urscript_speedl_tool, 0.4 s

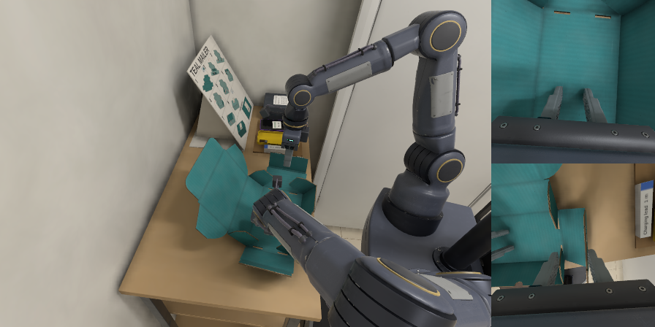R 135 558 599, -2 100 -5, 26 5 96, 45. L 84 662 428, 11 90 42, 97 1 -26, 32. Base. Camera 680, 0 70 72, 100 0 0

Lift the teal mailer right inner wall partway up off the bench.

speedl(in_tool([0.001, -0.153, -0.014, 0.00, 0.00, 0.00]), a=5) # right
rq_move(152) # right
speedl(in_tool([0.000, 0.000, 0.000, 0.00, 0.00, 0.00]), a=5) # left
rq_move(181) # left
set_base([0.000, 0.000, 0.000])
